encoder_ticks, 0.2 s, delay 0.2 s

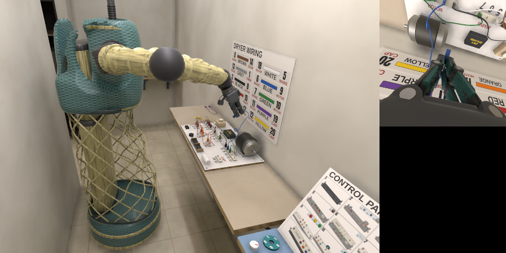R joints 105 55 63 119 62 55 -120, 751 -215 1081, 50 12 -86, -24 97 -1, 7. Torso joints 803. Base. Camera 442 -1426 1589, 3 89 -45, 100 -2 3
3245,2675,2762,3404,2758,2673,687,7,803,0,0,2048

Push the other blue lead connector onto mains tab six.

3167,2595,2799,3472,2478,2718,945,6,805,0,0,2048
